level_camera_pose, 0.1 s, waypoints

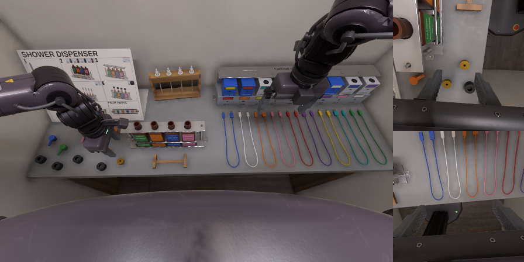R 248 409 297, 0 100 0, 100 0 1, 110. L -289 553 244, 1 100 0, -3 0 -100, 53. Base. Camera 677, 0 88 48, 100 0 0
R562602324500600500600500501110 L428638311501600500497500400053 B500500500

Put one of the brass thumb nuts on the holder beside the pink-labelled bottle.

L424653307500600500502500400053 B500499500
